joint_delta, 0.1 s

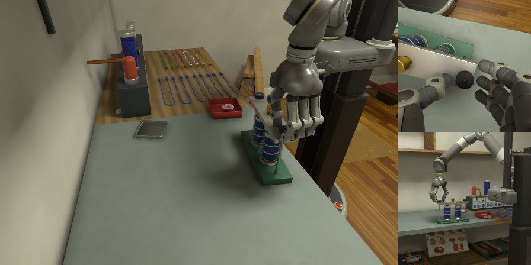R joints -34 35 18 98 -29 58 -53, 440 422 191, 0 0 -100, -11 99 0, 42, tips 0 -33 176, 30 31 178, 0 32 178, -30 31 178. Torso joints 871. Base. Camera 781 907 548, -19 -81 -56, -97 23 -1

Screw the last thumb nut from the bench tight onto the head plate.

R544510558500453508265499t500500500i500500500m500500500r500500499 B500500500
